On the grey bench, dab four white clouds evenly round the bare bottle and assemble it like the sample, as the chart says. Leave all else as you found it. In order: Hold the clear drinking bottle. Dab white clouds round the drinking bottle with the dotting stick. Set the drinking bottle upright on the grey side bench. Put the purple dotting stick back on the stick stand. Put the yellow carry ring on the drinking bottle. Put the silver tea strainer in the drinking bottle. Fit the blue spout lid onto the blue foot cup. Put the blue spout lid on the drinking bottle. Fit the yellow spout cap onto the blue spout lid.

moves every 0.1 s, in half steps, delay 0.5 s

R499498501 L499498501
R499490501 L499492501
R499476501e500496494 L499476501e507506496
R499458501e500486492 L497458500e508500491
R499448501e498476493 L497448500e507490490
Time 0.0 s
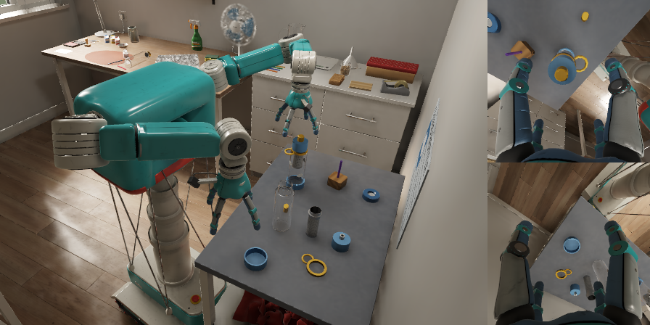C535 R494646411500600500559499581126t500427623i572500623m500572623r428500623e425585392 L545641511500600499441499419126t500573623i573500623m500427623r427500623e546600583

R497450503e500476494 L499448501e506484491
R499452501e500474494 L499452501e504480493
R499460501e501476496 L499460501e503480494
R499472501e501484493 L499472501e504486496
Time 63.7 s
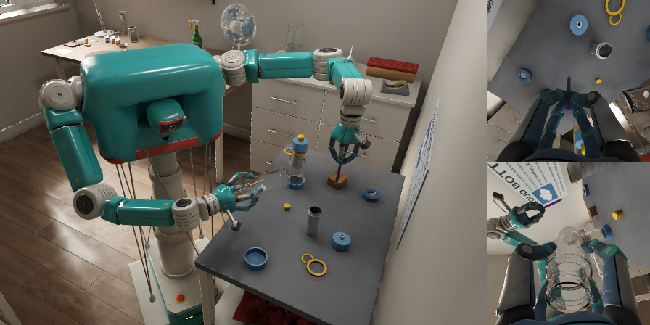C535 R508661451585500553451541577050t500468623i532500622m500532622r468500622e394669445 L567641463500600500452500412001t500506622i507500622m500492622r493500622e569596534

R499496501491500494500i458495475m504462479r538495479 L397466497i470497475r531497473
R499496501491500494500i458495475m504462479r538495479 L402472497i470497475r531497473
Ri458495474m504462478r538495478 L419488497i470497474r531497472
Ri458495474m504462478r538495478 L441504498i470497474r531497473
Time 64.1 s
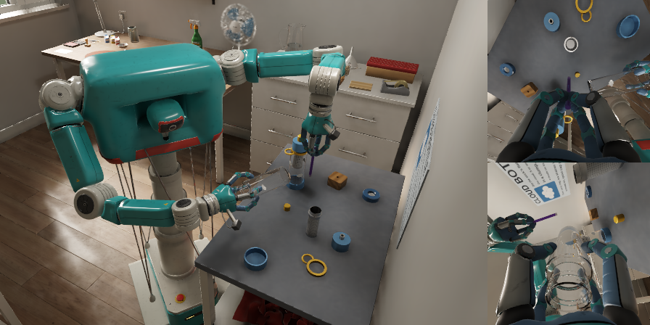C535 R508661451585500553453548574050t500468623i532500622m500532622r468500622e394669446 L545633461500600500452500412001t500506622i507500622m500492622r493500622e567592528

R500496503i458495474m504462478r538495478 L465516499i470497474r531497473
Ri458495475m504462479r538495479 L483520500i470497474r531497473
Ri458495475m504462479r538495479 L494522503i470497474r531497473
Ri458495474m504462478r538495478 L497520503i470497474r531497473
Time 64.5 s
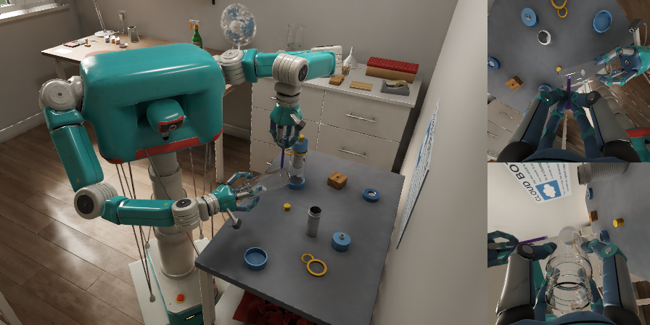C535 R507661451585500553455555571050t500468623i532500622m500532622r468500622e394669446 L522627460500600500452500412001t500506622i507500622m500492622r493500622e563589518

Ri458495474m504462478r538495478 L499510501i470497474r531497473
Ri458495475m504462479r538495479 Li470497474r531497473
Ri459495475m504462478r538495478 L500488503i470497474r531497473
R499494501496500496500i458495475m504462479r538495479 L500480503i470497474r531497473
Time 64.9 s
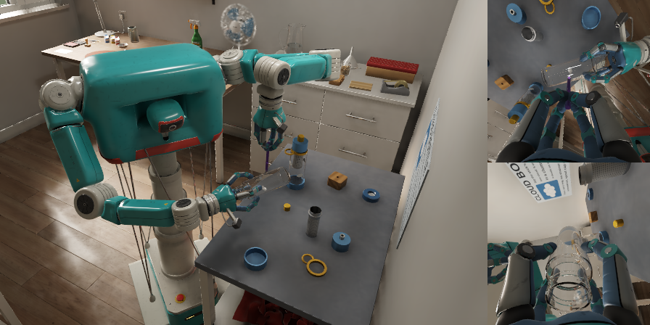C535 R508661451585500553455554571050t500468623i532500622m500532622r468500622e394669446 L517631459500600500452500412001t500506622i507500622m500492622r493500622e562591515

R499496501479500485500i458495474m504462479r538495479 L503482503i470497474r531497473
R500498503466500478500i458495474m504462479r538495479 L503494503i470497474r531497473
R500498503476500485500i458495474m504462478r538495478 L501508504i470497474r531497473
Ri458495474m504462478r538495478 L500516503i470497474r531497473
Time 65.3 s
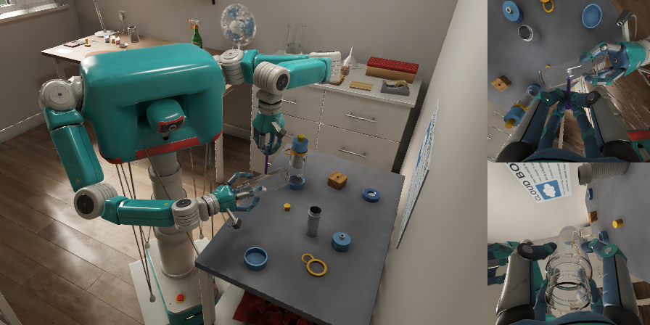C535 R507661451585500553455554571050t500468623i533500622m500532622r468500622e394669446 L517633459500600500452500412001t500506622i507500622m500492622r493500622e562592515

Ri458495475m504462479r538495479 L499510501i470497474r531497473
Ri458495475m504462479r538495479 L499500501i470497474r531497473
Ri458495475m504462479r538495479 L499488501i470497474r531497473
R499496501496500496500t500531484i458495474m504462478r538495478 L499480501i470497474r531497473
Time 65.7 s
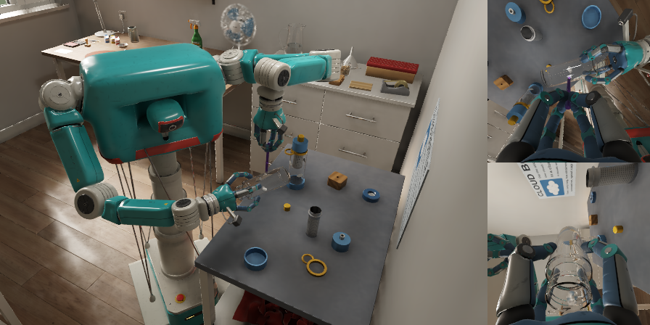C535 R508661451585500553462570561050t500468623i532500622m500532622r468500622e394669446 L518631460500600500452500412001t500506622i507500622m500492622r493500622e562591515

R499496501479500485500t500531485i458495474m504462479r538495479 L499482501i470497474r531497473
R499496501466500478500i458495474m504462479r538495479 L499494501i470497474r531497473
R500496503476500485500i458495474m504462478r538495478 L500508503i470497474r531497473
R500496503493500493500i458495474m504462478r538495478 L500516503i470497474r531497473
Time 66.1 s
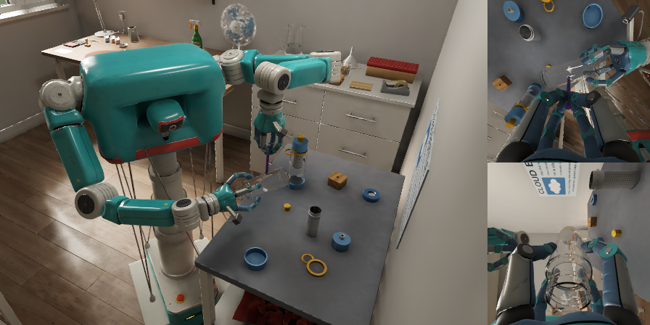C535 R508661451585500553462570560050t500468623i532500622m500532622r468500622e394669446 L518633460500600500452500412001t500506622i507500622m500492622r493500622e562592515

Ri458495474m504462478r538495478 L499510501i470497474r531497473
Ri458495475m504462479r538495479 L499502501i470497474r531497473
Ri458495475m504462479r538495479 Lt500482488i470497474r531497473
Ri458495475m504462479r538495479 Li470497474r531497473
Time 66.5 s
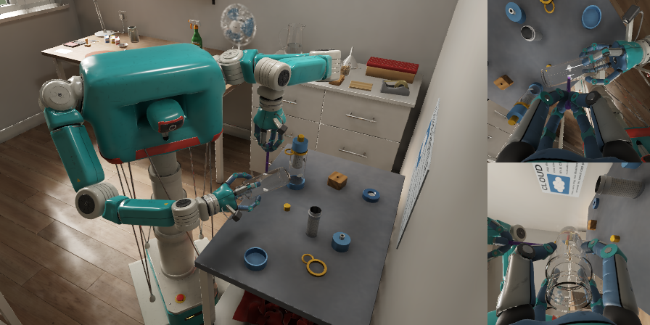C535 R507661451585500553470583547050t500468623i532500622m500532622r468500622e395669447 L518631460500600500452500412001t500506622i507500622m500492622r493500622e562591515

Ri458495474m504462478r538495478 Li470497474r531497473
Ri458495474m504461478r538495478 Lt500482487i470497474r531497473
Ri458495475m504461479r538495479 L499496501i470497474r531497473
Ri458495475m504461479r538495479 L499486501i470497474r531497473
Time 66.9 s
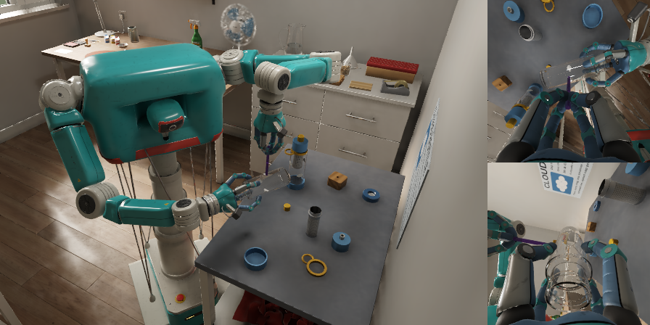C535 R508661451585500553471584546050t500468623i533500622m500532622r468500622e395670447 L518633460500600500452500412001t500506622i507500622m500492622r493500622e562592515

R499496501i458495475m504461479r538495479 L501474501i470497474r531497473
Ri458495474m504462479r538495479 L510466501i470497474r531497473
Ri458495474m504462479r538495479 L524466504i470497474r531497473
Ri458495474m504462478r538495479 L548480505i470497474r531497473
R499496501501500501500i458495474m504461478r538495478 L571498505i470497474r531497473
Ri458495474m504462478r538495478 L588516507i470497474r531497473
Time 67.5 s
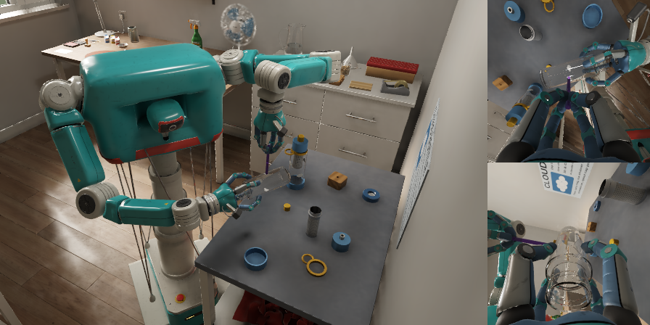C535 R508661451585500553471584547050t500468623i532500622m500532622r468500622e395669447 L518630460500600500452500412001t500506622i507500622m500492622r493500622e562591515

R499496501501500501500i458495474m504462478r538495478 L596528507i470497474r531497473
R500498503i458495474m504462478r538495478 L599534507i470497474r531497473
R500498503503500500500i458495474m504462478r538495478 L601534506i470497474r531497473e512508539
R499496501503500500500i458495474m504462478r538495478 L601534506i470497474r531497473
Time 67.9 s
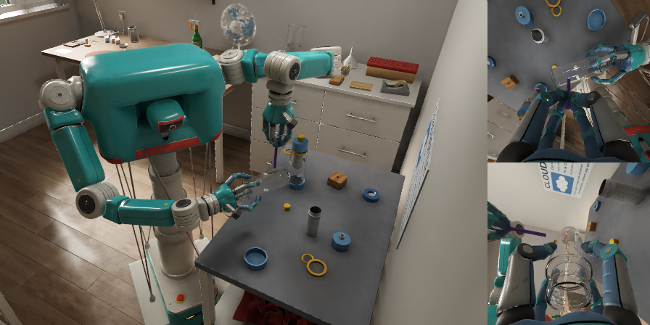C535 R507661451585500553471583547050t500468623i532500622m500532622r468500622e395670447 L528627460500600500452500412001t500506622i507500622m500492622r493500622e564590521

Ri458495474m504462478r538495478 L599534507i470497474r531497473
R500496500501500501500i458495474m504462478r538495478 L598536511i470497474r531497473
Ri458495474m504462478r538495478 L598536517i470497474r531497473
R499498501503500500500i458495474m504462478r538495478 L592538525i470497474r531497473
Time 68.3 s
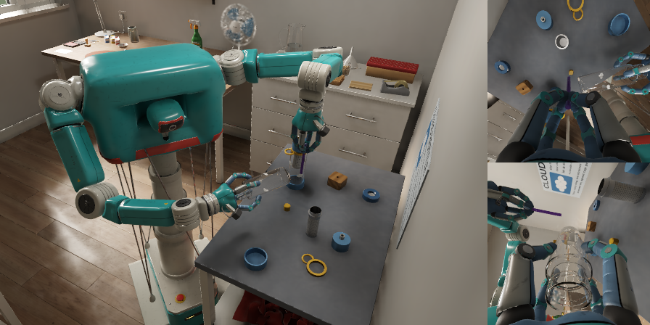C535 R508661452585500553470582548050t500468623i532500622m500532622r468500622e395669447 L549634461500600500452500412001t500506622i507500622m500492622r493500622e568593530

R497496503503500500500i458495474m504462478r538495478 L588540533i470497474r531497473
R499496501503500500500i458495474m504462478r538495478 L585540541i470497474r531497473
R500496503501500501500i458495474m504462478r538495478 L583542547i470497474r531497473
R500496503501500501500i458495474m504462478r538495478 L581544551i470497474r531497473
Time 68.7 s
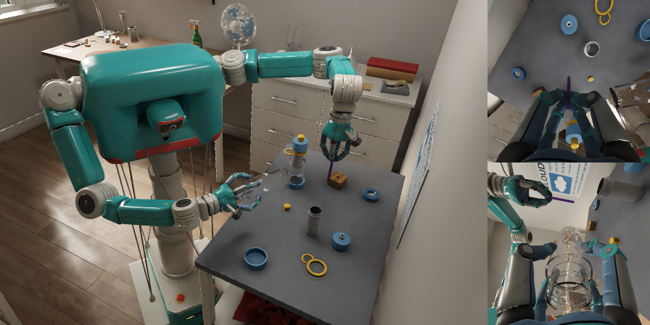C535 R508661451585500553469582549050t500468623i532500622m500532622r468500622e395669447 L571642463500600500452500412001t500506622i507500622m500492622r493500622e569596536

R499496501503500500500i458495474m504462478r538495478 L579544554500500500500i470497474r531497473
R499498501503500500500i458495474m504462478r538495478 L577546555i470497474r531497473
R499498501i458495474m504462478r538495478 L573548551i470497474r531497473
R499496501501500501500i458495474m504461478r538495478 L561548543i470497474r531497473
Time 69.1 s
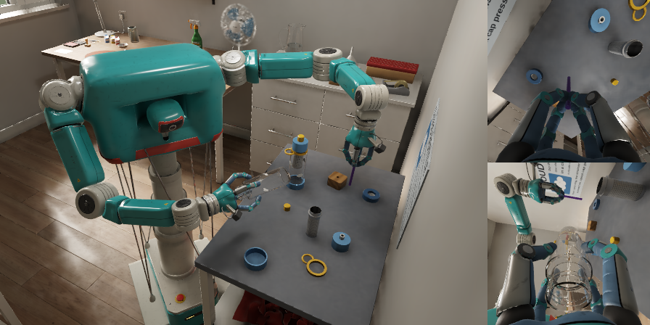C535 R508661451585500553468580550050t500468623i532500622m500532622r468500622e395669447 L590652471500600500452500412001t500506622i507500622m500492622r493500622e570600541

Ri458495474m504461478r538495478 L547548535i470497474r531497473
R499496501503500500500t500530485i458495474m504462478r538495478 L529548522i470497474r531497473
R499496501503500500500i458495474m504462478r538495478 L513546510i470497474r531497473
Ri458495474m504462478r538495479 L503534503i470497474r531497473
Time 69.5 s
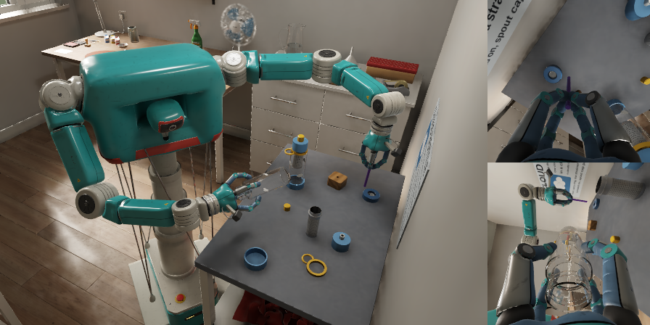C535 R508661451585500553468579552050t500468623i532500622m500532622r468500622e395669447 L609664484500600500452500412001t500506622i507500622m500492622r493500622e571603546

R499496501501500501500t500531485i458495475m504462479r538495479 L499520501i470497474r531497473
Ri458495475m504462479r538495479 L499508501i470497474r531498473
R499496501503500500500i458496474m504461478r538495478 L499498501i470497474r531498473
R500498500503500500500t500530485i458496474m504461478r538495479 L499488501i470497474r531498473
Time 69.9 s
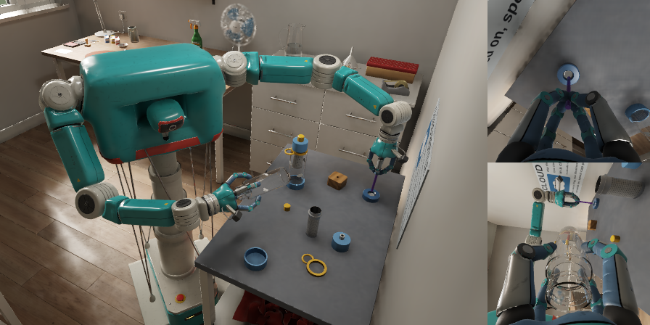C535 R508661451585500553467578553050t500468622i532500622m500532622r468500622e395669447 L614673488500600500452500412001t500506622i507500622m500492622r493500622e571608545

R501498501i458496474m504461478r538495478 L497474500i470497474r531498473
R500496503501500501500i458496474m504462478r538495478 L493454496i470497474r531498473
Ri458496474m504462478r538495479 L481444490i470497474r531498473
R499496501503500500500t500531485i458496475m504462479r538495479 L461440477i470497474r531498473
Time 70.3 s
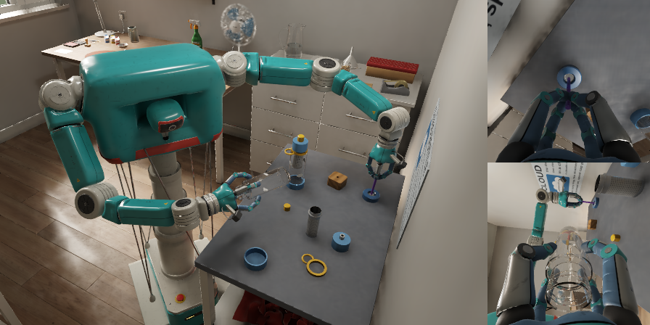C535 R507661451585500553466577554050t500468623i532500622m500532622r468500622e394669447 L614676488500600500452500412001t500506622i507500622m500492622r493500622e571610545

R499496501503500500500i458496475m504462479r538495479 L441442463i470497474r531498473
Ri458496474m504461478r538495478 L430444454i470497474r531498473
R499496501501500501500t500530485i458496474m504461478r538495479 L421444449i470497474r531498473
R499498501i458496474m504461478r538495478 L417446447i470497474r531498473
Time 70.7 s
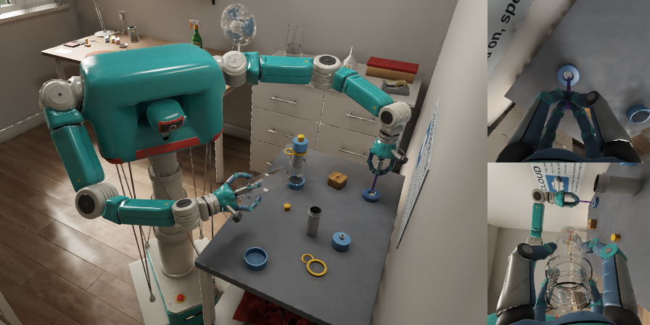C535 R508661451585500553466576555050t500468623i532500622m500532622r468500622e395669447 L611667486500600500452500412001t500506622i507500622m500492622r493500622e571606546

R499498501503500500500i458496474m504462478r538495478 L417448447i470497474r531498473
R499498501504500501500i458496474m504462478r538495479 L413450452i470497474r531498473e495482470
Ri458496475m504462479r538495479 L409452456i470497474r531498473e494478469
Rt500531485i458496475m504461479r538495479 L408454466i470498474r531498473e494480475
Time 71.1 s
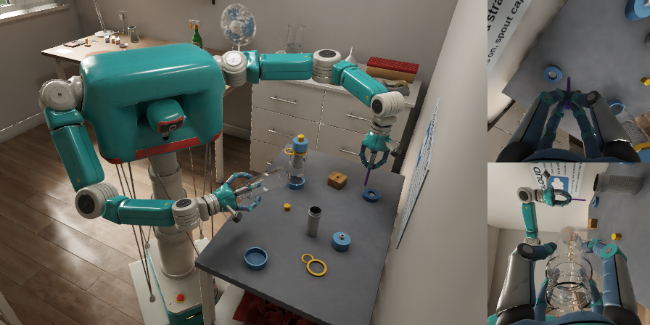C535 R508661451585500553465575556050t500468623i532500622m500532622r468500622e395669447 L596655476500600500452500412001t500506622i507500622m500492622r493500622e570602544

R499496501501500501500i458496474m504461478r538495479 L403456473i470498474r531498473e494486475
Ri458496474m504461478r538495478 L401456482i470498474r531498473e494486475
R499496501503500500500t500530485i458496474m504461478r538495478 L398458490i470498474r531498473e494488475
R499496501503500500500i458496474m504461478r538495478 L397458494t500481486i470498474r531498473
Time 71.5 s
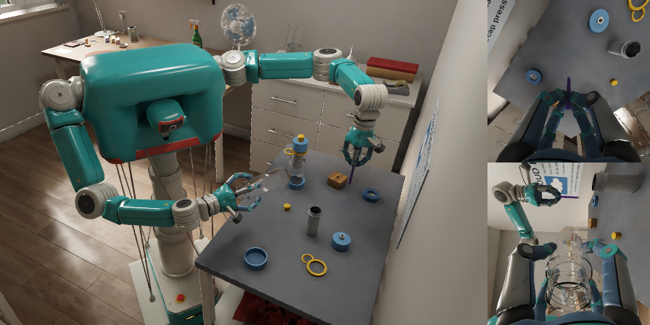C535 R508661451585500553464574557050t500468622i532500622m500532622r468500622e394669446 L580646466500600500452500412001t500506622i507500622m500492622r493500622e570598538

Ri458496474m504461478r538495478 L398462496i470498474r531498473
R499496501501500501500i458496475m504462479r538495479 L395460496i470498474r531498473
R499496501i458496475m504462479r538495479 L395460496i470498474r531498473
R499496501503500500500t500531485i458496474m504461478r538495479 L397464497500500500500i470498474r531498473
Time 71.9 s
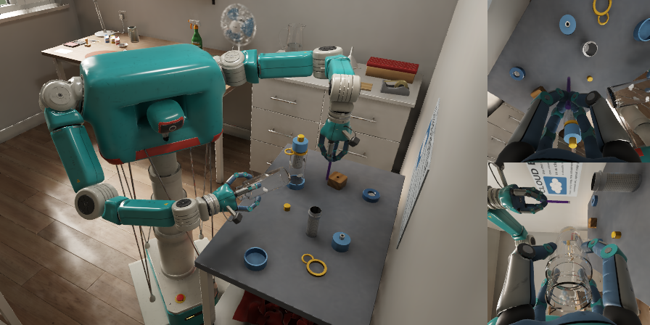C535 R508661451585500553464573558050t500468623i532500622m500532622r468500622e394669446 L559638461500600500452500412001t500506622i507500622m500492622r493500622e568594533

Ri458496474m504461478r538495479 L404474496i470498474r531498473
Ri458496474m504461478r538495478 L418488496i470498474r531498473
Rt500530485i458496474m504461478r538495478 L438504498i470498474r531498473
R500496503500500500500i458496474m504461478r538495478 L465516502i470498474r531498473
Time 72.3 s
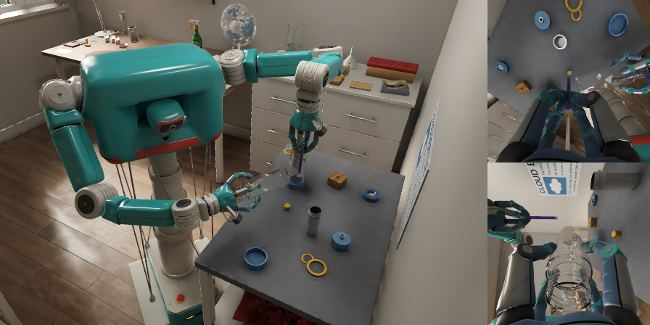C535 R508661451585500553463572559050t500468622i532500622m500532622r468500622e394669446 L536630460500600500452500412001t500506622i507500622m500492622r493500622e566591525

Ri458496474m504461478r538495478 L484520502i470498474r531498473
Ri458496475m505461479r538495479 L494522500i470498474r531498473
Ri458496475m505461479r538495479 L499520501i470498474r531498473
Ri458496474m505461478r538495479 L500512503i470498474r531498473
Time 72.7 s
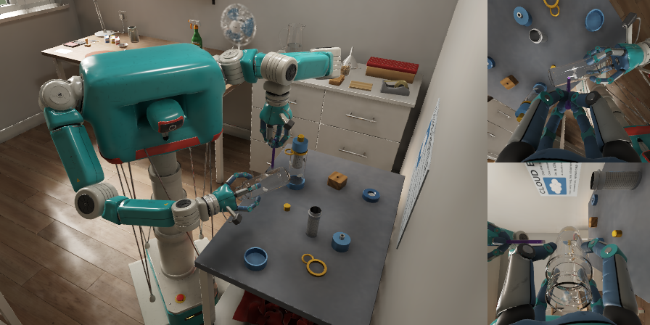C535 R507661451585500553463571560050t500468623i532500622m500532622r468500622e394669446 L519627459500600500452500412001t500506622i507500622m500492622r493500622e562590515

Rt500531485i458496475m505461479r538495479 L500500503i470498474r531498473
Ri458496475m505461478r538495478 L499488501i470498474r531498473
R499496501496500496500i458496475m505461479r538495479 L499480501i470498474r531498473
R499498501480500486500t500530485i458496474m505461478r538495478 L499484501i470498474r531498473
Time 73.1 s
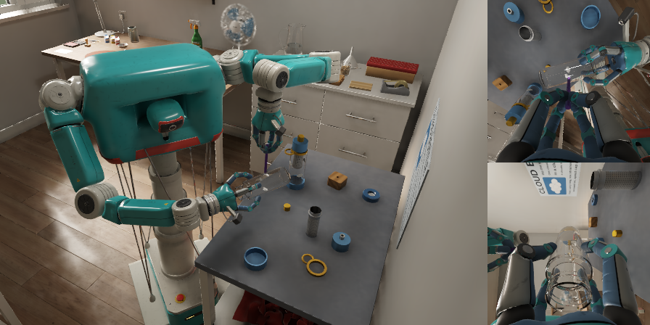C535 R508661451585500553462571560050t500468622i533500622m500532622r468500622e394669446 L517633459500600500452500412001t500506622i507500622m500492622r493500622e562592514

R499498501467500479500i458496474m505461478r538495479 L499494501i470498474r531498473
R499496501476500485500i458496474m505461478r538495479 L499508501i470498474r531498473
Rt500531485i458496475m505461479r538495479 L499516501i470498474r531498473
Ri458496474m505461478r538495479 Li470498474r531498473
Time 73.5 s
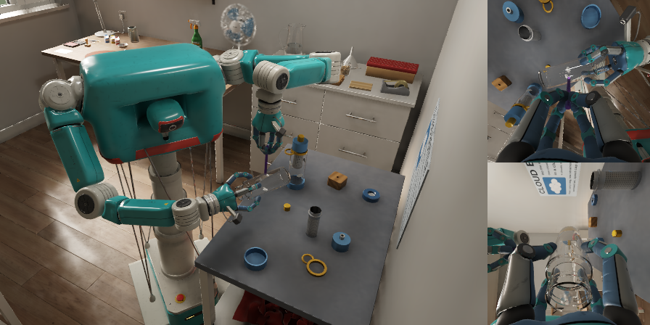C535 R508661451585500553463572559050t500468623i532500622m500532622r468500622e394669446 L517631459500600500452500412001t500506622i507500622m500492622r493500622e562592514

Ri458496474m505461478r538495479 L500498503i470498474r531498473
Ri458496475m505461479r538495479 L499486501i470498474r531498473
R500496503496500496500i458496474m505461478r538495478 L499480501i470498474r531498473
R500496503479500485500t500530485i458496474m505461478r538495478 L500484503i470498474r531498473
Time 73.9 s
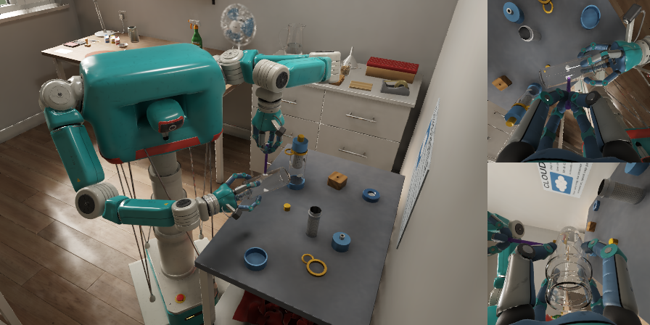C535 R507661451585500553471584546050t500468623i532500622m500532622r468500622e395669447 L517632459500600500452500412001t500506622i507500622m500492622r493500622e562592514

R499496501466500478500i458496474m505461478r538495478e504506513 L503496506i470498474r530498473
R499496501476500485500i458496474m505461478r538495479 L503508506i470498474r530498473
R499498504491500494500t500531485i458496474m505461478r538495479 L500516503i470498474r531498473
R499496501i458496474m505461478r538495479 Li470498474r531498473
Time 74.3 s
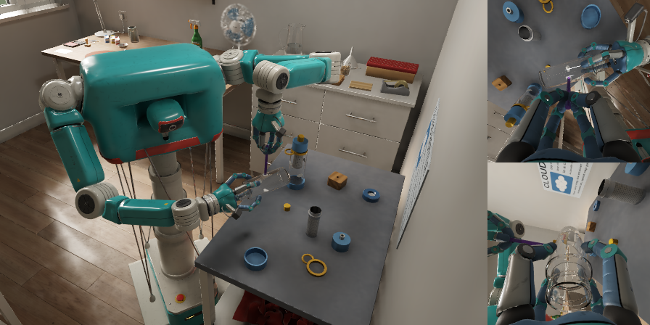C535 R508661451585500553472586544050t500468623i532500622m500532622r468500622e395669447 L517630459500600500452500412001t500506622i507500622m500492622r493500622e562592514

Ri458496474m505461478r538495479 Li470498474r530498473
Ri458496475m505461479r538495479 L499498501i470497474r530498473
Ri458496475m505461479r538495479 Li470497474r530498473
Ri458496474m505461478r538495478 Li470497474r530498473
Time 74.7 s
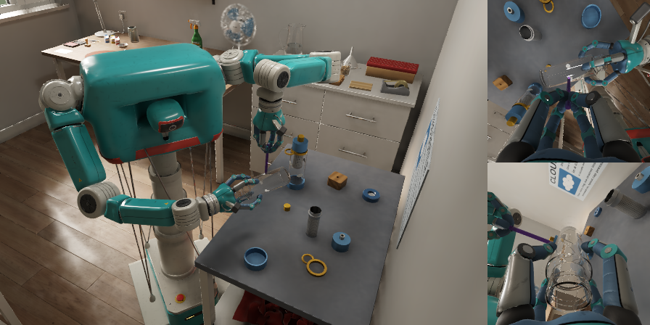C535 R508661452585500553480593531050t500468623i532500622m500532622r468500622e395670448 L517632460500600500452500412001t500506622i507500622m500492622r493500622e562592515

Ri458496474m505461478r538495478 Li470497474r530498473
Ri458496475m505461479r538495479 L499496501i470497474r530498473
Ri458496475m505461479r538495479 L499486501i470497474r530498473
Ri458496474m505461478r538495479 L501474501i470497474r530498473
Ri458496474m505461478r538495479 L511466503i470497474r530498473
R499498501500500497500i458496474m505461478r538495479 L524466504i470497474r530498473
R499498501496500496500i458496474m505461478r538495478 L548480505i470497474r530498473e510488530
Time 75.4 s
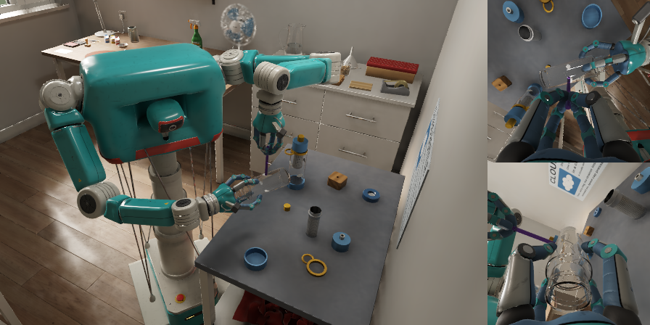C535 R507661451585501553480593531050t500468623i532500622m500532622r468500622e395670448 L517633459500600500452500412001t500506622i507500622m500492622r493500622e562593515

R500498503493500496500i458496474m505461478r538495478 L572498506i470497474r530498473
R500496503491500494500i458496474m505461478r538495479 L591516507i470497474r530498473
R500496503490500493500i458496474m505461478r538495479 L598528508i470497474r530498473
R499496501490500493500i458496474m505461478r538495479 L599532507i470497474r530498473
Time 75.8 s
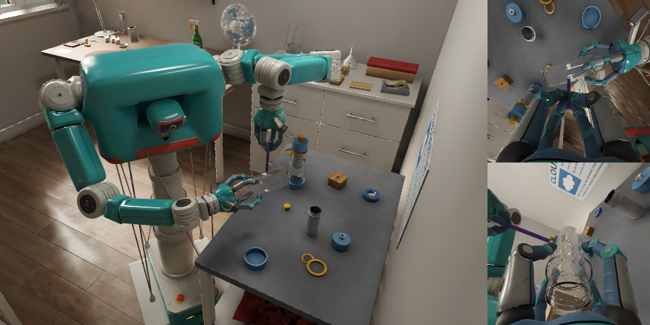C535 R507661451585500553481593531050t500468623i532500622m500532622r468500622e395670449 L519628459500600500452500412001t500506622i507500622m500492622r493500622e562590516

R499496501491500494500i458496474m505461478r538495478 L599534507i470497474r530498473
R499498501491500494500i458496474m505461478r538495478 L601534506i470497474r530498473
R499498501491500494500i458496474m505461478r538495479 L599534507i470497474r530498473
R499496501493500493500i458496474m505461478r538495479 L599536513i470497474r530498473
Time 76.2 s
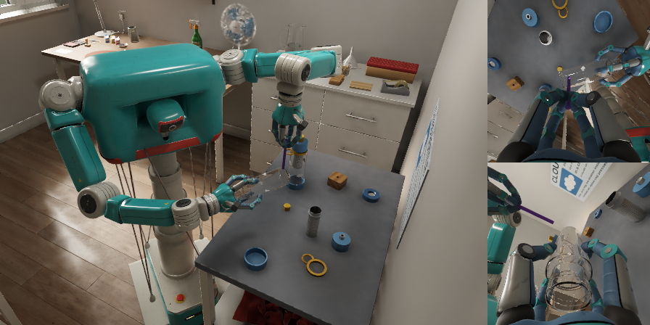C535 R508661452585500553484595526050t500468623i532500622m500532622r468500622e395670449 L535629460500600500452500412001t500506622i507500622m500492622r493500622e566591526

R499496501491500492500i458496474m505461478r538495479 L598536517i470497474r530498473
R499496501491500494500i458496474m505461478r538495479 L594538524i470497474r530498473
R499496501491500494500i458496474m505461478r538495479 L590540531i470497474r530498473
R500496503490500493500i458496474m505461478r538495479 L587540540i470497474r530498473
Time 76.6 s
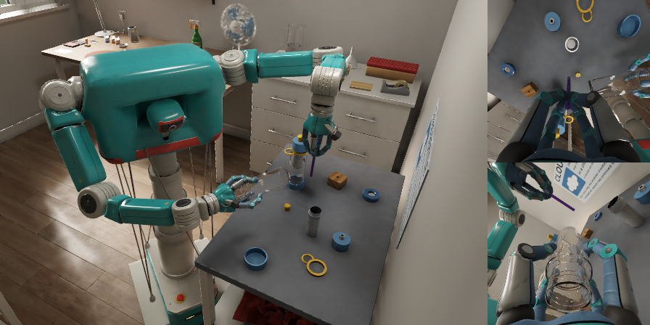C535 R507661452585500553488598518050t500468623i532500622m500532622r468500622e395670449 L560638462500600500452500412001t500506622i507500622m500492622r493500622e568595533

R500498503491500494500i458496474m505461478r538495479 L584542548i470497474r530498473
R499498501491500494500i458496474m505461478r538495479 L580544553i470497474r530498473
R499496501491500494500i458496474m505461478r538495479 L579544554i470497474r530497473
R499496501491500494500i458496474m505461478r538495479 L577546553i470497474r530497473
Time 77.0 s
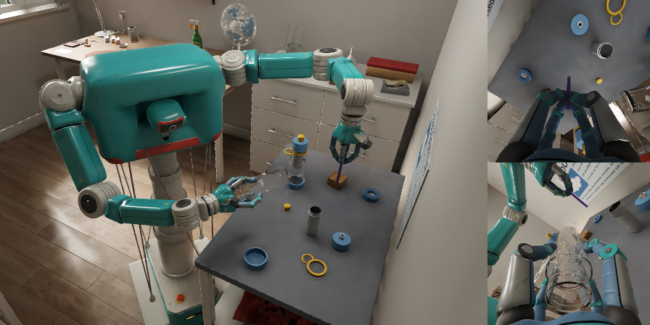C535 R507661451585500553492599513050t500468623i532500622m500532622r468500622e395670449 L578646465500600500452500412001t500506622i507500622m500492622r493500622e570599538

R499496501490500493500i458496474m505461478r538495479 L574548553i470497474r530497473
R499496501491500492500i458496474m505461478r538495479 L564548546500500500500i470497474r530497473
R500496503493500493500i458496474m505461478r538496479 L549548536i470497474r530497473
R500496503491500494500i458496474m505461478r538496479 L527548521i470497474r530497473
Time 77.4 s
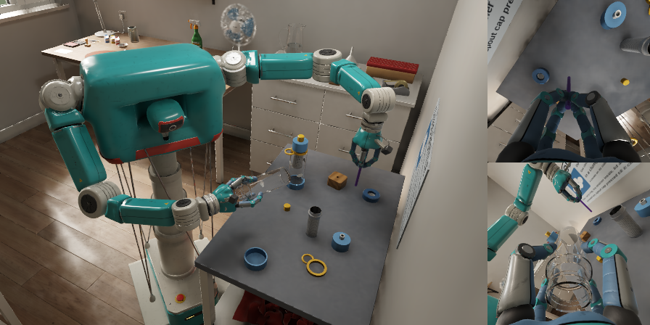C535 R507661451585500553497600505050t500468623i532500622m500532622r468500622e395670449 L599657477500600500452500412001t500506622i507500622m500492622r493500622e570602544

R499496501491500494500i458496474m505461478r538496479 L511546508i470497474r530497473
R499496501491500494500i458496474m505461478r538496479 L503534503i470497474r530497473
R499498501491500494500i458496474m505461478r538496479 L499520501i470497474r530497473
R499496501490500493500i458496474m505461478r538496479 L499508501i470497474r530497473
